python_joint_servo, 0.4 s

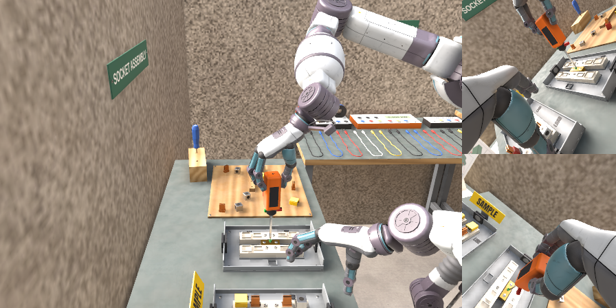R joints 130 16 -118 109 61 -60 93, 671 122 1080, 3 -1 -100, 98 21 3, 36, tips 22 29 153, 34 85 154, 10 86 154. L joints 62 89 -70 131 25 -26 50, 557 345 971, 31 -4 -95, -84 45 -30, 119, tips 21 14 152, 30 -130 154, 6 -130 154. Torso joints 516. Base. Camera 698 1068 1592, 9 -91 -41, -100 -9 -1
right.servo_j([2.261, 0.286, -2.052, 1.911, 1.060, -1.050, 1.625])
right.gripper.move(0.036)
right.move_thumb(0.022, 0.029, 0.153)
right.move_index(0.034, 0.085, 0.154)
right.move_middle(0.010, 0.086, 0.154)
left.servo_j([1.079, 1.557, -1.227, 2.281, 0.436, -0.452, 0.867])
left.gripper.move(0.119)
left.move_thumb(0.021, 0.014, 0.152)
left.move_index(0.030, -0.130, 0.154)
left.move_middle(0.006, -0.130, 0.154)
torso.move(0.516)
base.move(0.000, 0.000, 0.000)

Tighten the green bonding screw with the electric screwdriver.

right.servo_j([2.284, 0.278, -2.058, 1.912, 1.071, -1.044, 1.632])
right.gripper.move(0.021)
right.move_thumb(0.021, 0.050, 0.148)
right.move_index(0.033, 0.077, 0.152)
right.move_middle(0.009, 0.076, 0.151)
left.servo_j([1.084, 1.562, -1.222, 2.287, 0.442, -0.454, 0.864])
torso.move(0.514)
